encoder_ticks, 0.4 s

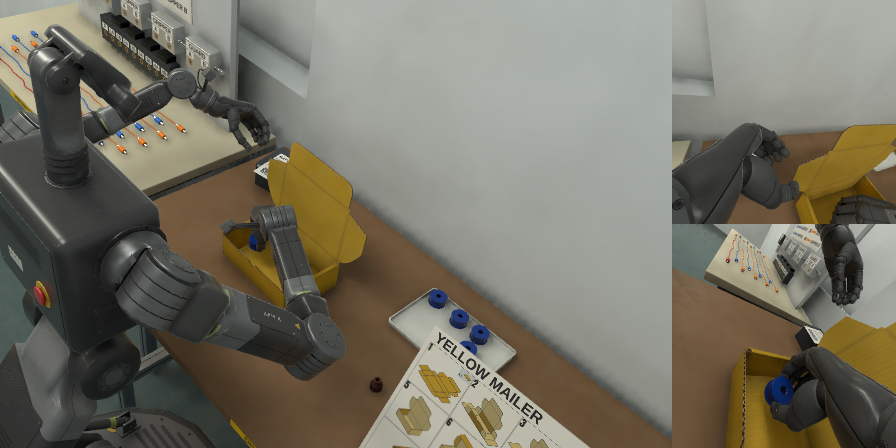R joints 49 23 -67 100 46 -52 8, 445 60 66, 8 14 -99, 50 85 17, 28, tips 15 26 124, 21 70 125, 4 68 125, -12 64 122, -27 66 109. L joints 37 44 -19 95 80 -60 34, 548 212 223, -1 -77 -64, -100 1 0, 36, tips 15 -21 125, 21 -72 125, 4 -72 125, -13 -73 122, -27 -74 109. Torso joints 313. Base. Camera -322 -838 1171, 57 49 -66, 73 -68 12
2600,2309,1289,3183,2575,1454,2134,28,15,26,124,21,70,125,4,68,125,-12,64,122,-27,66,109,2466,2548,1827,3124,2954,1362,2435,36,15,-21,125,21,-72,125,4,-72,125,-13,-73,122,-27,-74,109,313,0,0,2048

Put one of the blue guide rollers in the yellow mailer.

2561,2301,1275,3133,2552,1514,2107,13,17,41,120,21,58,122,4,63,123,-12,64,122,-27,67,109,2466,2548,1828,3123,2955,1362,2434,36,15,-21,124,21,-72,125,4,-73,125,-13,-72,122,-27,-74,109,313,0,0,2048
